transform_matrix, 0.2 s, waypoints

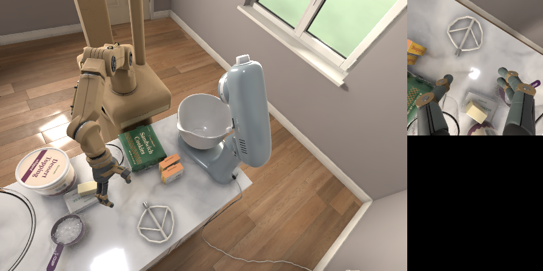R 497 -218 1050, 45 3 -89, 45 -87 20, 75, tips 0 -45 122, 10 44 123, -10 44 123. Camera 753 -235 1707, -36 46 -81, 59 78 19
matrix: 0.768 0.454 0.451 0.497 0.493 -0.869 0.034 -0.218 0.408 0.196 -0.892 1.050; gripper: 0.075; thumb: 0.000 -0.045 0.122; index: 0.010 0.044 0.123; middle: -0.010 0.044 0.123

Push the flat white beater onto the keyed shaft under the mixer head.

matrix: 0.771 0.294 0.565 0.543 0.393 -0.918 -0.058 -0.222 0.502 0.266 -0.823 1.009; gripper: 0.076; index: 0.010 0.045 0.123; middle: -0.010 0.045 0.123
